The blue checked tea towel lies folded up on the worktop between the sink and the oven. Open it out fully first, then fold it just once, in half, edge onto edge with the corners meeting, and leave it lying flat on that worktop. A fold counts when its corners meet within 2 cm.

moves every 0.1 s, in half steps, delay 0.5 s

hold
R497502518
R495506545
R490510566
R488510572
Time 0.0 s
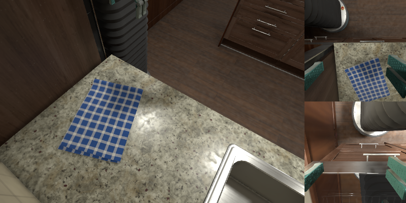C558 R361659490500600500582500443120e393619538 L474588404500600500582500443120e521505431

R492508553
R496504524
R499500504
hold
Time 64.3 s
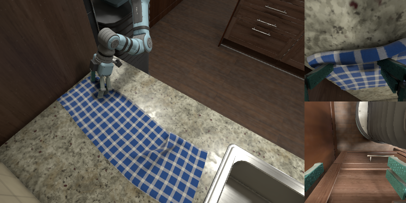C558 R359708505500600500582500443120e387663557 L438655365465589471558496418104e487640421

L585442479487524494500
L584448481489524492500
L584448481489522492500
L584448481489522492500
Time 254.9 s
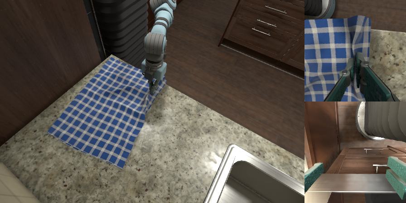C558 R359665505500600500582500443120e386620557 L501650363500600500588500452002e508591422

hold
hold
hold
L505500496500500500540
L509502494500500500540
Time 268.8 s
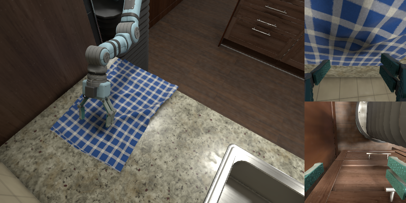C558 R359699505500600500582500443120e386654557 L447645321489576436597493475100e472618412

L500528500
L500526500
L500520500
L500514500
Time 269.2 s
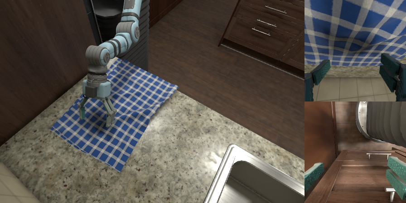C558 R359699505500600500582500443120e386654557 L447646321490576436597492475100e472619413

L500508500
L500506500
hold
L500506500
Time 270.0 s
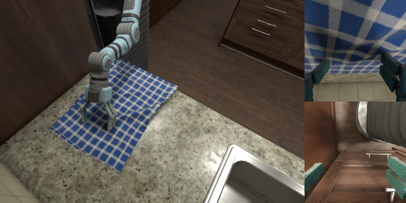C558 R359699505500600500582500443120e386654557 L447652321490576436597492475100e472620414

L500506478494500501500
L500506478494500501500
L500506478494500501500
L500506478494500501500
L499506477494502501500
L499506477494502501500
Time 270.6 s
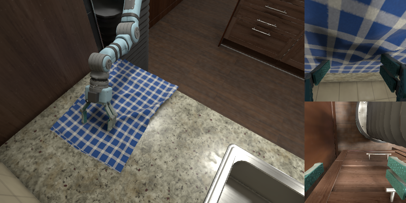C558 R359699505500600500582500443120e386654557 L447652319489575434597492475100e472619413

L500506476494500501500
L500506478494500501500
L500506486
hold
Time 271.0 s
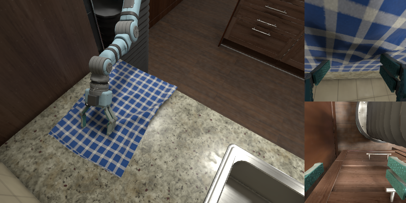C558 R359699505500600500582500443120e386654557 L447652315488572432597492475100e471616412

hold
hold
hold
L500506497500504500500
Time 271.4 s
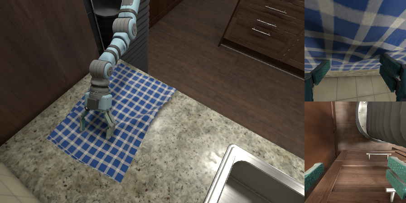C558 R359699505500600500582500443120e386654557 L447652311487569429596492475100e469612410

L500504497500510500500
L500506497500512500500
R500500500 L500506497500512500500
L498504499500512500500
L500504497500512500500
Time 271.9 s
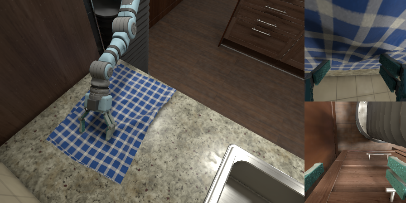C558 R359699505500600500582500443120e386654557 L447652311487569429596492474100e470612410

hold
hold
hold
hold
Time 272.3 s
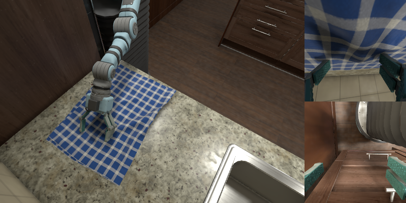C558 R359699505500600500582500443120e386654557 L447652311481569430594492467100e471612409

hold
R501498498 L500502500
R501488498e500488500 L500492500e500490500
R500474500e500472500 L498478499e500474500
R500460500e500460500 L498460499e500460500
R500450500e498458499 L499448502e502460501
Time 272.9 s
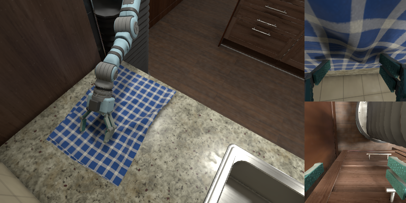C558 R359699505500600500582500443120e386654557 L447652310478568430593492463100e472611409

R500450500e497458498 L502448501e503460500
R499458502e498458499 L502456501e502460501
R500460500e500458500 L500460500e502460501
R500460500e500458500 L500462500e500460500
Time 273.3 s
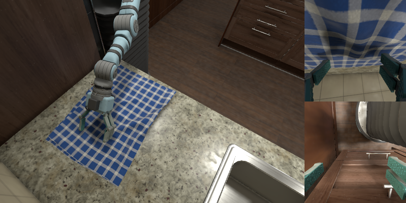C558 R359692505500600500582500443120e386649557 L446646310478569431593492463100e472606409

R500460500e500458500 L500460500e500460500
R500460500e500458500 L500458500e500460500
R500460500e501458498 L500458500e500460500
R500464500e503460500 L500462500e500460500
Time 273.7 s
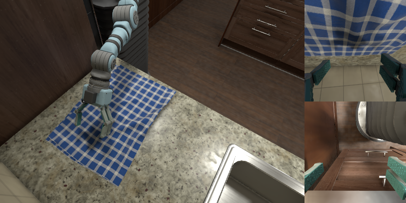C558 R359683505500600500582500443120e386640557 L447637310478569431593492463100e472598409

R500462500e502458501 L500462500e500462500
R500460500e500458500 L499462502e502462501
R500462500e502458501 L499462502e500460500
R500470500e504458501 L500470500e499458502
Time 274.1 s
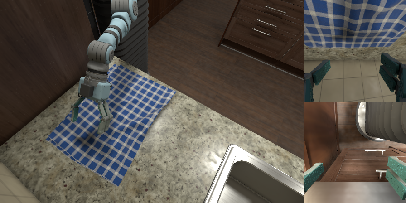C558 R359675505500600500582500443120e386631557 L447629310478569431593492463100e472589409

R500484500e506470502 L500482500e499470502
hold
hold
R500498500
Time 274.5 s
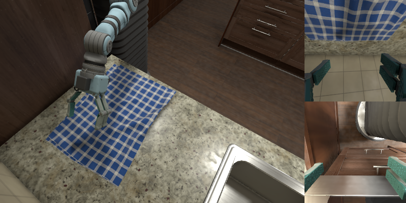C558 R359666505500600500582500443120e386623557 L446620310478569431593492463100e472580409

hold
hold
L503510531512502501460
L504522564523504502460
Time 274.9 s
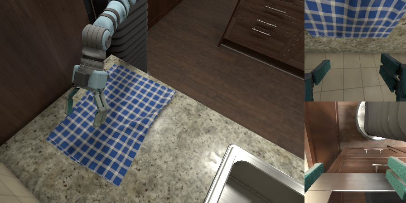C558 R359665505500600500582500443120e387619557 L447618310478569431593492463100e472576409

L506526575530506502460
L506526572533506501460
L504526568536506498477
L502526567537506496500
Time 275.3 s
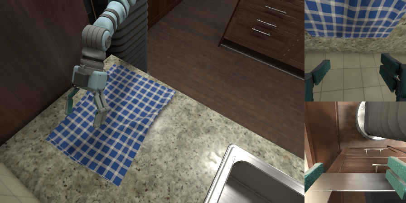C558 R359664505500600500582500443120e386619557 L447619312478571433592493462096e473579410

L501526572536504491500
L502528577535502488500
L503530580534502482500
L502530582533500481500
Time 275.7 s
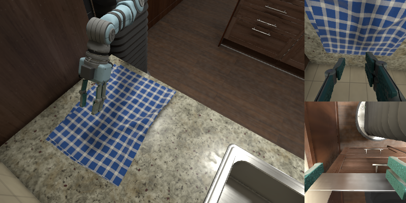C558 R359664505500600500582500443120e386619557 L448625328476584451591502459039e478586413

L504532586529500483500
L502534592525502486500
L504536593518502488500
L505538591513500492500
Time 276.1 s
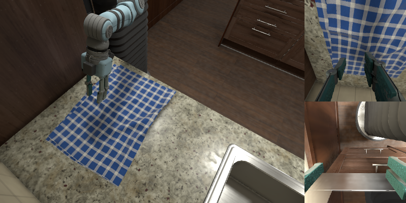C558 R359664505500600500582500443120e386619557 L448631346484596475591504458039e477588415

L505538584509500494500
L503538573510500492500
L502540567514500490500
L502538557515500489500
